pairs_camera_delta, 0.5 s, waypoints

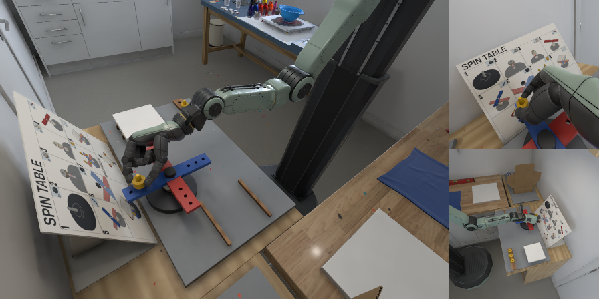R -212 71 556, -20 97 -16, -98 -20 4, 14, tips 19 34 148, 20 79 150, 9 54 76, -13 51 68. Base. Camera 606, 11 -69 -71

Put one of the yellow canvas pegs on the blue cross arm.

position x=-1 y=+8 z=+8 grip=-14 thumb thumb_x=+2 thumb_y=+15 thumb_z=-4 index index_x=+2 index_y=-15 index_z=-4 middle middle_x=+0 middle_y=+0 middle_z=+0 ring ring_x=+0 ring_y=+1 ring_z=-1 | base forward=+0 left=+0 turn_left=+0.0
